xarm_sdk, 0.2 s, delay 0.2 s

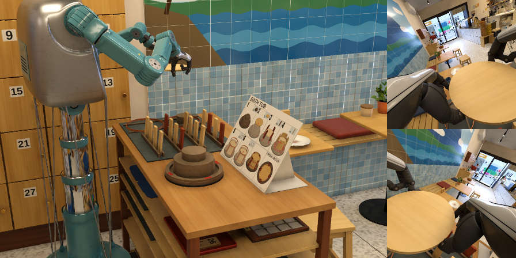R 515 -54 332, 2 33 -94, 100 0 2, 33, tips 15 13 124, 15 80 125, 6 44 75. L 513 94 332, 3 -34 -94, -100 -2 -2, 34, tips 15 -13 125, 15 -80 126, 6 -43 75. Base. Camera -502 -2118 864, 44 84 -33, 88 -47 -1
right.set_servo_cartesian([515.2, -54.5, 331.9, 178.7, -19.4, 90.6])
right.set_gripper_position(295)
right.move_thumb(15.0, 13.3, 124.2)
right.move_index(15.4, 79.8, 124.8)
right.move_middle(6.1, 43.5, 74.8)
left.set_servo_cartesian([513.3, 94.5, 332.2, -178.6, -19.7, -89.4])
left.set_gripper_position(300)
left.move_thumb(15.0, -13.0, 124.6)
left.move_index(15.2, -80.4, 125.7)
left.move_middle(6.2, -43.5, 74.7)
base.move(0.0, 0.0, 0.0)

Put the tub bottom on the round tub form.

right.set_servo_cartesian([515.3, -54.6, 332.0, 178.7, -19.4, 90.6])
right.set_gripper_position(290)
right.move_thumb(15.6, 13.9, 124.2)
right.move_index(15.4, 79.9, 125.8)
right.move_middle(6.1, 43.5, 75.1)
left.set_servo_cartesian([513.4, 94.0, 332.4, -178.6, -19.7, -89.4])
left.set_gripper_position(291)
left.move_thumb(15.0, -14.1, 123.6)
left.move_index(14.2, -80.4, 124.8)
left.move_middle(6.2, -43.4, 75.1)
base.move(-4.7, -14.6, -2.9)
